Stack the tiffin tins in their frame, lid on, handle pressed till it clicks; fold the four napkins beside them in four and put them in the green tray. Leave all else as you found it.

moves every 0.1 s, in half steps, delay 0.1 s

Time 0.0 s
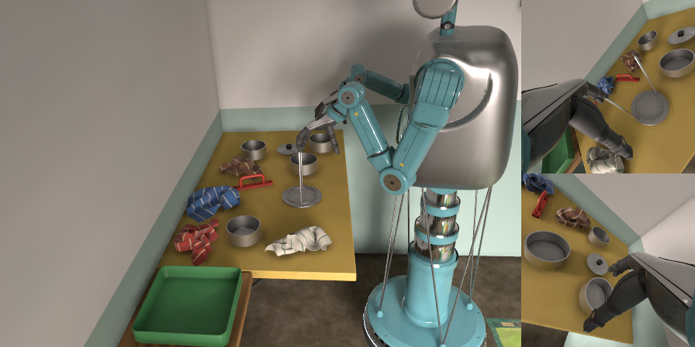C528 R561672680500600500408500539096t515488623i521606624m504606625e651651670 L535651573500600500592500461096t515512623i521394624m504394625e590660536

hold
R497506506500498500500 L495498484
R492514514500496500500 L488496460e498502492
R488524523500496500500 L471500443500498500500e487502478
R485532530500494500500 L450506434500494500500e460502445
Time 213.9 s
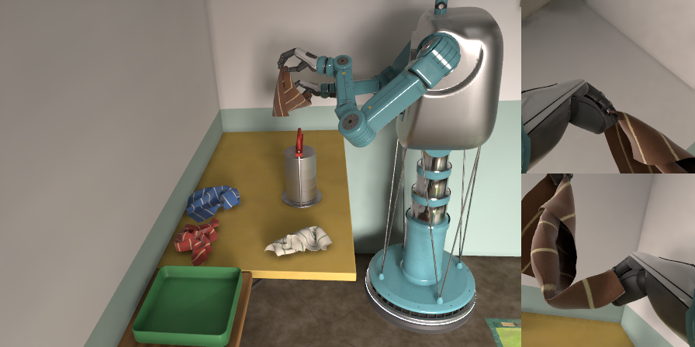C528 R518647685418555483444429542000t515543623i522552625m505553624e635646718 L513605651420551532547586481000t516458622i521444624m504443624e564632564

Re523534433
Re519528433
Re516524433
Re512520435
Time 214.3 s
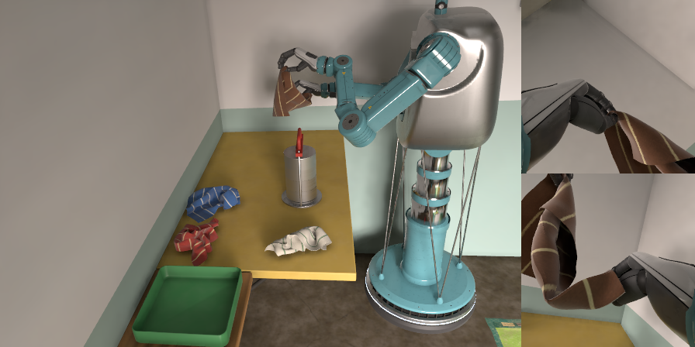C528 R518647685418554483444429542000t515543623i522552625m505553624e640653705 L513604651420551532547586481000t516458622i521444624m504443624e564632564

Re508512447
hold
hold
hold
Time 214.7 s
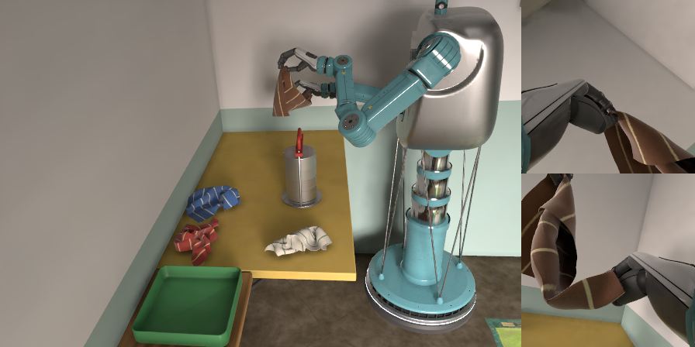C528 R519647685418554483444428542000t515543623i522552625m505553624e641656694 L513604651420551532547586481000t516458622i521444624m504443624e564632564

hold
hold
hold
R500500500
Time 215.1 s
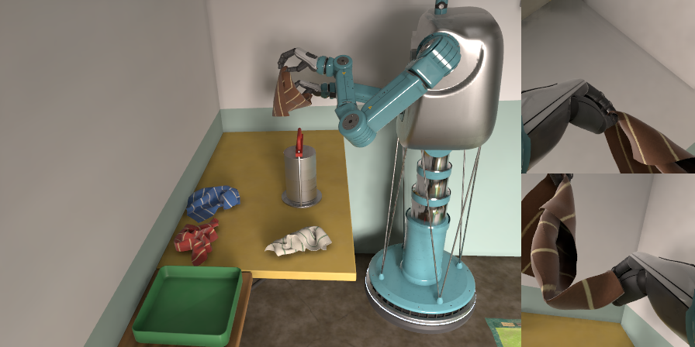C528 R519647685418554483444428542000t515543623i522552625m505553624e641656694 L513604651420551532547586481000t516458622i521444624m504443624e564632564

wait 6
R499498503
R500494507504500500500e498500501
R499486517509500499500e498500504
R498476529516500500500e494498510
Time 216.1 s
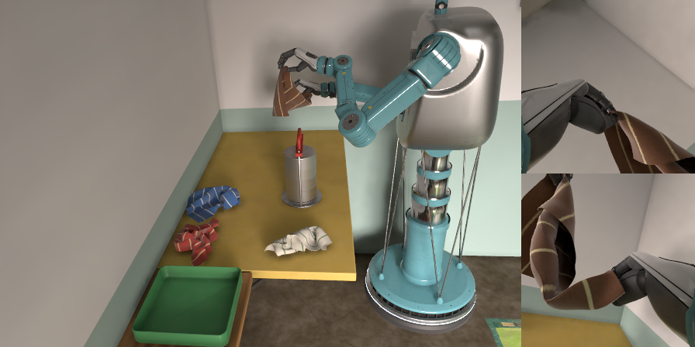C528 R518647686418555485444428540000t515543623i522552625m505553624e641656695 L513604651420551532547586481000t516458622i521444624m504443624e564632564

R498466536522500498500e491494517
R500460539527500498500e491492519
R502454538531496498500e489492525
R504448535534492499500e488492528
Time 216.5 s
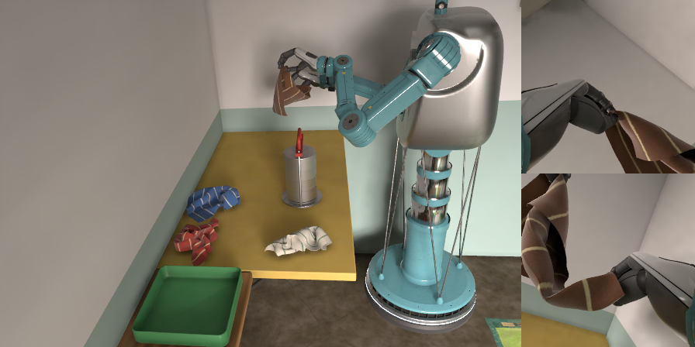C528 R518639694418558494443422527000t515543623i522552625m505553624e640655698 L513604651420551532547586481000t516458622i521444624m504443624e564632564

R508444530534490499500e488490528
R510442524532488500500e488488528
R512444516531486501500e487488526
R512450512527486503500e488490523
